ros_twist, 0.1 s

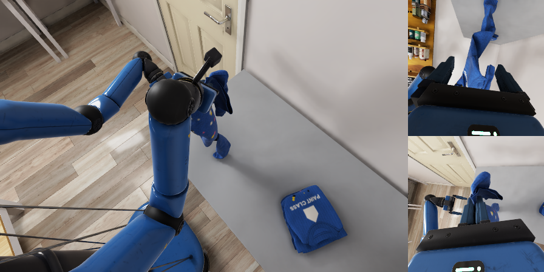R 547 50 512, 57 40 -72, 38 -90 -21, 8. L 534 231 247, 5 -94 -35, 100 6 -1, 94. Base. Camera 352 -263 985, 21 39 -90, 78 -62 -9

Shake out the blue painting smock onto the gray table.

right_twist: {linear: {x: -0.016, y: 0.008, z: 0.011}, angular: {x: 0.00, y: 0.00, z: 0.00}}
right_gripper: {position: 0.005}
left_twist: {linear: {x: 0.007, y: 0.001, z: 0.000}, angular: {x: -0.08, y: 0.01, z: -0.03}}
left_gripper: {position: 0.094}
cmd_vel: {linear: {x: 0.000, y: 0.000}, angular: {z: 0.00}}
